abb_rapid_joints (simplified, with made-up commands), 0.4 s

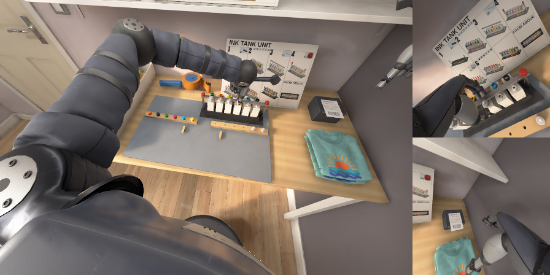R joints 97 34 -80 71 -122 88 -119, 701 -259 342, 0 0 -100, 89 -46 0, 96, tips 15 -12 123, 21 106 124, 4 106 125, -13 107 122, -28 104 102. L joints 96 26 -114 85 57 -64 91, 656 140 136, 0 0 -100, -95 -31 0, 28, tips 15 -25 124, 24 -68 125, 6 -68 125, -10 -40 65, -22 -40 59. Torso joints 715. Base. Head 27 56. Camera 114 33 614, 50 25 -83, 46 -89 0
T_ROB_R: MoveAbsJ [97.2,33.9,-79.8,71.2,-122.1,88.1,-118.8], v10, fine, tool0;
T_ROB_R: g_MoveTo 96.0;
T_ROB_R: Set_thumb [15.0,-12.0,123.1];
T_ROB_R: Set_index [21.1,105.7,124.2];
T_ROB_R: Set_middle [4.0,106.3,125.3];
T_ROB_R: Set_ring [-12.5,106.7,121.6];
T_ROB_R: Set_little [-28.1,104.4,102.2];
T_ROB_L: MoveAbsJ [96.0,25.9,-114.2,85.0,57.3,-64.2,91.3], v10, fine, tool0;
T_ROB_L: g_MoveTo 27.6;
T_ROB_L: Set_thumb [14.8,-25.4,124.0];
T_ROB_L: Set_index [23.9,-68.0,125.0];
T_ROB_L: Set_middle [6.3,-68.1,125.0];
T_ROB_L: Set_ring [-9.6,-40.5,64.7];
T_ROB_L: Set_little [-21.6,-39.5,58.8];
Set_torso [715.1];
Set_base [0.0,0.0,0.0];
Set_head [27.1,56.0];

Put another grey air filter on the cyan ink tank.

T_ROB_R: MoveAbsJ [97.2,33.8,-79.9,71.1,-122.2,88.0,-118.8], v10, fine, tool0;
T_ROB_L: MoveAbsJ [93.4,12.4,-113.2,79.7,60.7,-79.7,111.7], v200, fine, tool0;
T_ROB_L: g_MoveTo 28.8;
T_ROB_L: Set_thumb [14.9,-25.3,124.1];
T_ROB_L: Set_index [23.9,-68.7,124.7];
T_ROB_L: Set_middle [6.3,-68.6,125.0];
T_ROB_L: Set_ring [-9.6,-40.5,65.8];
T_ROB_L: Set_little [-21.4,-39.5,59.0];
